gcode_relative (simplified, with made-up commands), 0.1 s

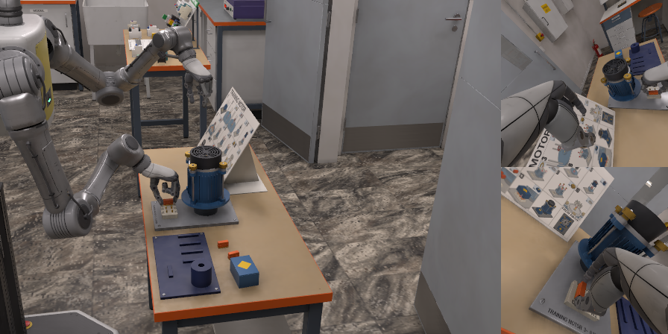R 461 26 49, 11 -5 -99, 99 -4 12, 16, tips 15 27 134, 17 69 135, 7 48 68, -11 46 60. L 589 254 306, 0 -1 -100, -62 78 0, 26, tips 14 -22 134, 16 -80 135, 7 -47 80, -11 -43 71. Base. Camera 335 -1644 963, 21 88 -43, 98 -22 4

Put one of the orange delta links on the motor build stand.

T1 G91 G1 X0.0 Y0.0 Z0.0 A0.0 B0.0 C0.0 S1.1
T1 M100 (thumb) -2.5 -9.4 2.6
T1 M100 (index) -1.3 8.6 3.1
T2 G91 G1 X0.0 Y0.0 Z0.0 A0.0 B0.0 C0.0 S26.0
